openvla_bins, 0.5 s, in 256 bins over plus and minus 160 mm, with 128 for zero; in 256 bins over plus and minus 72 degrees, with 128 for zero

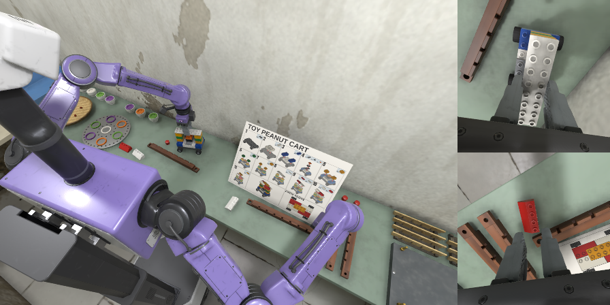R 315 299 765, 0 60 80, -70 -57 43, 23. L -197 -108 1054, 0 61 80, 15 -79 60, 31. Base. Camera 896, 0 -61 -79

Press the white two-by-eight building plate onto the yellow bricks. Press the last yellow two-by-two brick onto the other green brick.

127 161 167 128 129 129 61 128 134 135 128 128 128 56 128 128 128
